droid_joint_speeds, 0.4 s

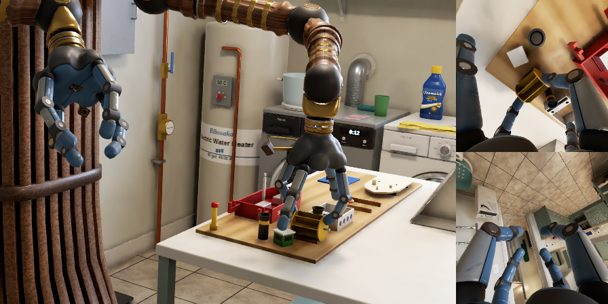R joints 97 92 -100 142 34 -75 63, 566 -543 278, 63 -39 -67, 74 3 68, 56, tips 0 -38 179, 38 0 179, 0 38 179, -38 0 179. L joints 18 83 -104 82 85 -75 65, 718 -12 66, 0 0 -100, -100 1 0, 61, tips 0 41 178, 137 0 165, 0 -39 178, -137 0 164. Torso joints 404. Base. Camera 1259 -1305 498, -49 84 -22, 86 52 6

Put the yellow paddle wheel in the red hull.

[0.00, 0.00, 0.00, 0.00, 0.00, 0.00, 0.00, 0.71, 0.000, 0.000, 0.000, 0.000, 0.000, 0.000, 0.000, 0.000, 0.000, 0.000, 0.000, 0.000, 0.04, 0.19, 0.07, 0.14, 0.15, -0.10, 0.05, 0.76, 0.000, 0.000, 0.000, -0.024, 0.000, 0.016, 0.000, 0.000, 0.000, 0.022, 0.000, 0.011, -0.001, 0.000, 0.000, 0.000]
